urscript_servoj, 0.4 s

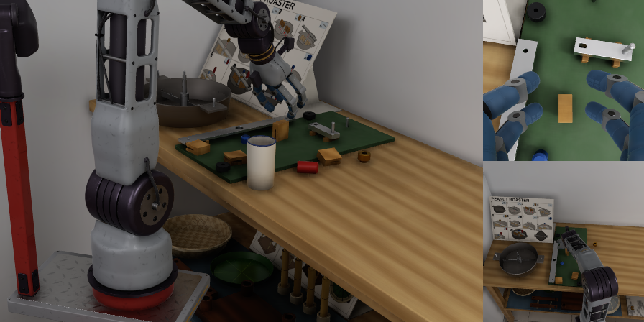R joints 21 -3 122 -10 30 106, 772 -197 91, 44 -26 -86, -50 -87 0, 45, tips 18 -30 146, 18 30 146, -18 31 146, -18 -31 147. Torso joints 173. Camera -901 -531 656, 89 23 -38, 26 -97 2
servoj([0.3676, -0.0444, 2.1363, -0.1663, 0.5205, 1.8493])
rq_move(165)
set_thumb([0.018, -0.030, 0.146])
set_index([0.018, 0.030, 0.146])
set_middle([-0.018, 0.031, 0.146])
set_ring([-0.018, -0.031, 0.147])
set_torso([0.173])

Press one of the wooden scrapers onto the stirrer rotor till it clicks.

servoj([0.3654, -0.0257, 2.1588, -0.1959, 0.4918, 1.8966])
rq_move(182)
set_thumb([0.018, -0.026, 0.146])
set_index([0.018, 0.027, 0.146])
set_middle([-0.018, 0.027, 0.146])
set_ring([-0.018, -0.027, 0.147])
